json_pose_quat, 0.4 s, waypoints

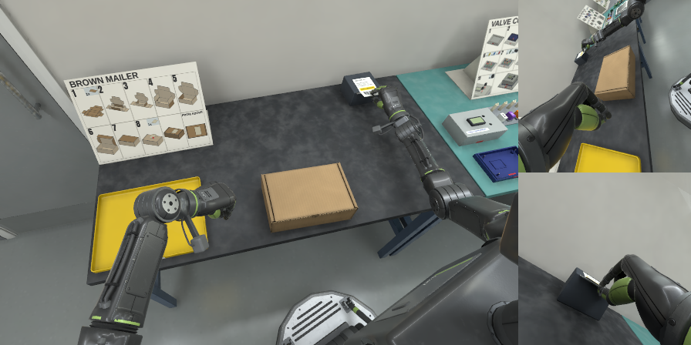R 678 -541 83, 80 -25 -55, 52 -16 84, 0, tips 15 41 123, 16 53 125, 6 44 65, -9 41 57, -22 41 53. L 465 203 195, 1 -8 -100, -16 98 -8, 0, tips 8 -47 122, 18 -44 123, 6 -45 63, -10 -43 56, -22 -42 51. Base. Camera 165 277 848, 47 -27 -84, -51 -86 -1
{"right": {"position": [0.678, -0.541, 0.083], "rotation": [0.383, 0.707, 0.523, 0.281], "gripper": 0.000, "thumb": [0.015, 0.041, 0.123], "index": [0.016, 0.053, 0.125], "middle": [0.006, 0.044, 0.065], "ring": [-0.009, 0.041, 0.057], "little": [-0.022, 0.041, 0.053]}, "left": {"position": [0.465, 0.203, 0.195], "rotation": [0.002, -0.081, 0.996, -0.042], "gripper": 0.000, "thumb": [0.008, -0.047, 0.122], "index": [0.018, -0.044, 0.123], "middle": [0.006, -0.045, 0.063], "ring": [-0.010, -0.043, 0.056], "little": [-0.022, -0.042, 0.051]}, "base": [0.000, 0.000, 0.000]}

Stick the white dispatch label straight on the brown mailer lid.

{"right": {"position": [0.639, -0.534, 0.101], "rotation": [0.383, 0.707, 0.524, 0.281], "thumb": [0.016, 0.051, 0.120], "index": [0.019, 0.038, 0.119], "middle": [0.006, 0.045, 0.063], "ring": [-0.010, 0.042, 0.056], "little": [-0.021, 0.042, 0.051]}, "left": {"position": [0.463, 0.204, 0.195], "rotation": [0.003, -0.081, 0.996, -0.042], "gripper": 0.001, "thumb": [0.016, -0.057, 0.119], "index": [0.019, -0.036, 0.120], "little": [-0.021, -0.041, 0.051]}}
